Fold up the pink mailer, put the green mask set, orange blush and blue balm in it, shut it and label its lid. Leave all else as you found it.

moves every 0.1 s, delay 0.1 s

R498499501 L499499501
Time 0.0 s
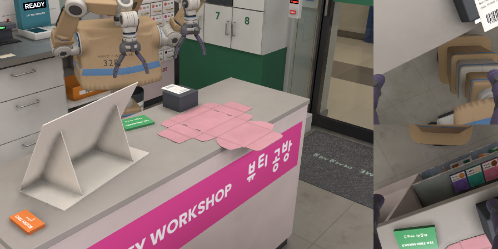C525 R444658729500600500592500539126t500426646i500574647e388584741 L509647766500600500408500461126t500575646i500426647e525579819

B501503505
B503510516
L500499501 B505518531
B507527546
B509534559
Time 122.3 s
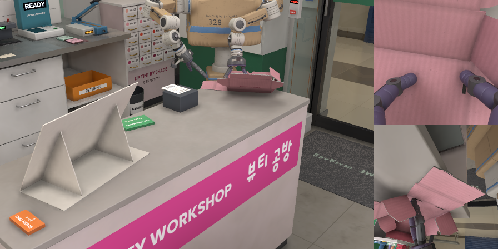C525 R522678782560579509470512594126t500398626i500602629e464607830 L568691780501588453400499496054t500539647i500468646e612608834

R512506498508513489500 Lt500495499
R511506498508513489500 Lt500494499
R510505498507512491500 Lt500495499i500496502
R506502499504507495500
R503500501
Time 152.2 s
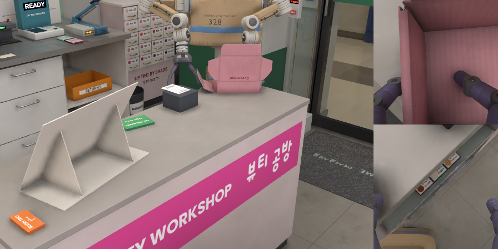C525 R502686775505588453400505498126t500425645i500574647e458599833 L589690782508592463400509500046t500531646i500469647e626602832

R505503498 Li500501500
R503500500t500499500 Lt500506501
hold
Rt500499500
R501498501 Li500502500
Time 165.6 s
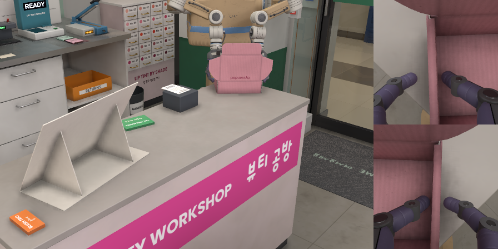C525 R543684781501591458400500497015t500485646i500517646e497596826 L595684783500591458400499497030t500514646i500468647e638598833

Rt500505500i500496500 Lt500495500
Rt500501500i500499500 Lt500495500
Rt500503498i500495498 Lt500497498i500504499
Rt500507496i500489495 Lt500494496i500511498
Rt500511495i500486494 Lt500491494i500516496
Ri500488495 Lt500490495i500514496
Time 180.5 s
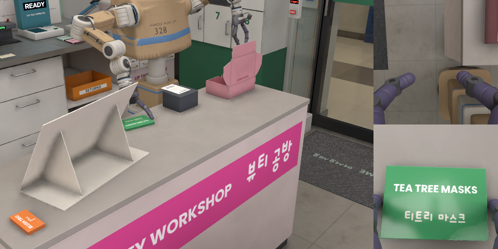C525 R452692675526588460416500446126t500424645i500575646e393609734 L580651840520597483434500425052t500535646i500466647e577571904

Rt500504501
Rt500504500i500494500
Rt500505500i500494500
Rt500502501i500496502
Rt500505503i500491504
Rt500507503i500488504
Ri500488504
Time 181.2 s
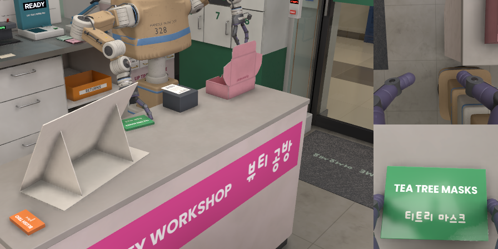C525 R452692675526588460416500446126t500428646i500572646e393609734 L580651840520597483434500425052t500535646i500466647e577571903

Rt500508502i500488503
Rt500507502e501503499
R500488501i500488503
R499473502
R501457502
R503449505
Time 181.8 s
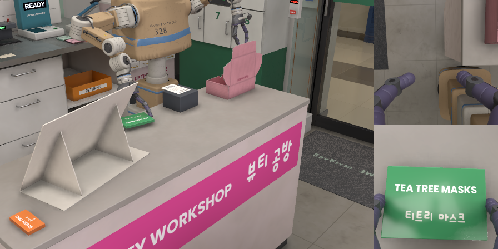C525 R452687675526588460416500446125t500429647i500570647e391609734 L580651840520597483434500425052t500535646i500466647e576571904

R514454515500499500500
R526465526500498501500
R529479527
R525488524501499500500
R521493522501498500500
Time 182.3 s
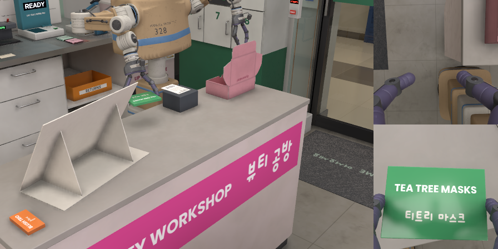C525 R461668684526588460417500445125t500429647i500570647e394603734 L580652840520597483434500425052t500535646i500466647e577571904

R520494521
R519495520500499500500
R520495520500498500500
R521495521501498500500
R520495522
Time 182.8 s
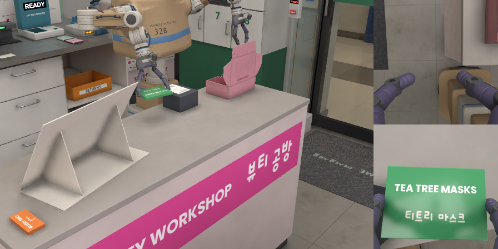C525 R472665695527588461418500442125t500429647i500570647e401600732 L580651840520597483434500425052t500535646i500466647e576571904

R520496522500499500500e520489497
R520496521500498500500e520487498
R520496521e521487499
R519496520500499500500e522494498
R519496520500498500500e522497498
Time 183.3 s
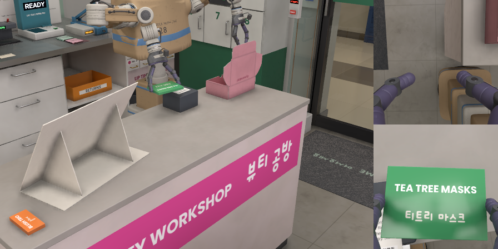C525 R483664706528588463420500440125t500429647i500570647e412594730 L580652840520597483434500425052t500535646i500466647e577571904

R520497521e524493500
R519498521500499500500e525493501
R519497521500498500500
R520497521
R520498521501499500500
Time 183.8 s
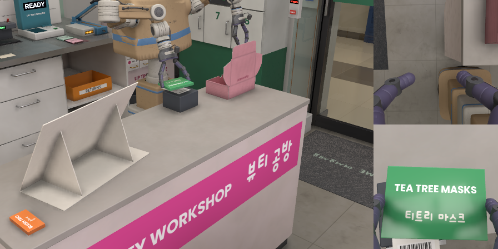C525 R494663717529588463421500438125t500429647i500570647e424591730 L580652841520597483434500425052t500535646i500466647e577571904

R519499521501498500500
R519498521500498499500
R519498520
R520499521500499500500
R519500521500498500500
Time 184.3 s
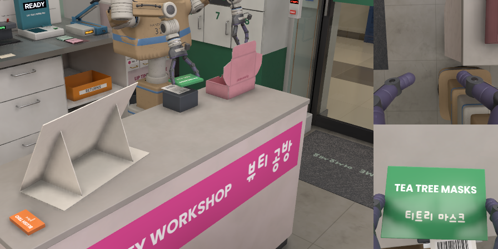C525 R505663727530588464423500436125t500429647i500570647e438588733 L580652841520597483434500425052t500535646i500466647e577571904

R519499520
R519499519500499499500
R519499521500498500500
R519500520
R519500520500499499500e525496515
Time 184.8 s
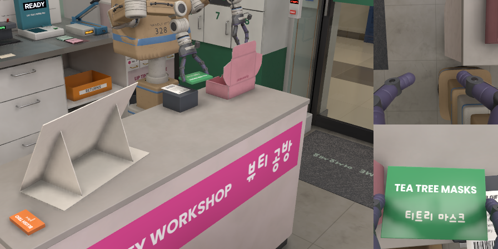C525 R516664738531589465425500434125t500429647i500570647e451587738 L580652841520597483434500425052t500535646i500466647e577570904

R519500520500499499500e523496515
R519499520500498500500e523501514
R519500520500498500500e522503514
R518501519500498499500
R519500519
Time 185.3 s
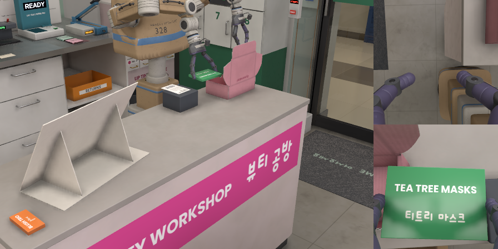C525 R528665749531589466426500432125t500429647i500570647e464586746 L580652841520597483434500425052t500535646i500466647e577570904

R519500519500499499500
R519500520
R519500520500498500500
R525501525499497500500
R535503533499497499500
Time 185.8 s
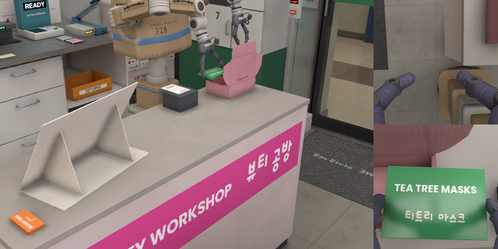C525 R539666760532589467428500431125t500429647i500570647e475588756 L580652841520597483434500425052t500535646i500466647e577570904

R539503537500498499500
R539502537500497499500
R524500523
R508499509
hold
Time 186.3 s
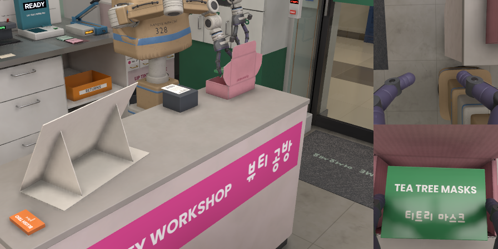C525 R558668777534588467431499428125t500429647i500570647e488592776 L580652841520597483434500425052t500535646i500466647e577570903

hold
hold
hold
R498499499
R497499498
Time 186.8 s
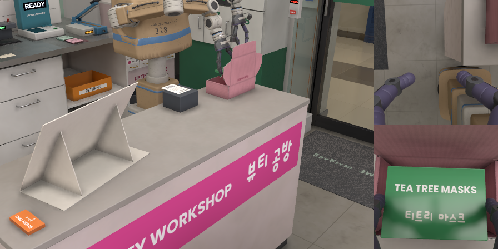C525 R558668777535588468431500427125t500429647i500570647e489592777 L580652841520597483434500425052t500535646i500466647e577570903

hold
hold
hold
R500513498
R502528496
